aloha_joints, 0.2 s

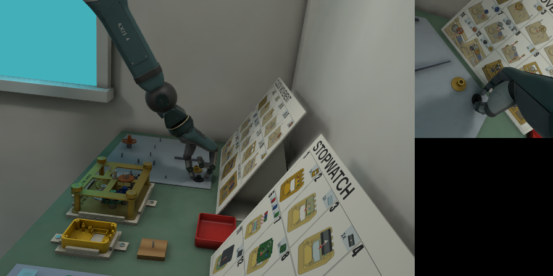R joints 19 77 71 -6 0, 698 -208 823, 0 0 -100, 94 -33 0, 10, tips 15 29 124, 15 66 126, 7 42 72. Torso joints 792. Base. Camera 258 -950 1230, 49 80 -33, 87 -49 10
[0.338, 1.350, 1.240, -0.097, 0.004, 0.11, 0.015, 0.029, 0.124, 0.015, 0.066, 0.126, 0.007, 0.042, 0.072, 0.792, 0.000, 0.000, 0.000]

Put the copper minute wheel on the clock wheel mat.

[0.338, 1.301, 1.282, -0.090, 0.004, 0.11, 0.015, 0.029, 0.124, 0.015, 0.066, 0.126, 0.006, 0.043, 0.074, 0.792, 0.000, 0.000, 0.000]
